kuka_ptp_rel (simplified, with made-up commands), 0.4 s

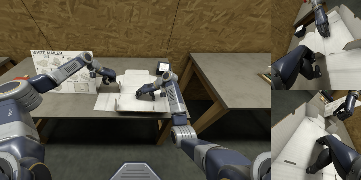R joints 1 41 -6 67 41 -94 -68, 549 -70 15, 2 3 -100, 18 98 3, 96, tips 16 -13 122, 21 105 124, 4 107 125, -13 107 122, -28 103 103. L joints 33 84 -92 52 118 -65 -61, 618 167 90, 0 2 -100, -32 95 2, 0, tips 17 -24 107, 20 -35 72, 5 -40 64, -9 -40 66, -21 -39 59. Torso joints 531. Base. Head 0 48. Camera 108 1 591, 67 0 -74, 0 -100 0

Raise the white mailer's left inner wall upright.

R: PTP_REL {A1 0.01, A2 -0.08, A3 0.00, A4 -0.13, A5 0.00, A6 0.16, A7 -0.14}
R: GRIP(89.6)
R: SET_middle({middle_x 0.3, middle_y -0.6, middle_z -1.0})
L: PTP_REL {A1 8.68, A2 -1.05, A3 -5.20, A4 6.87, A5 -3.77, A6 -1.89, A7 -4.24}
L: GRIP(0.4)
SET_torso({t1 1.3})
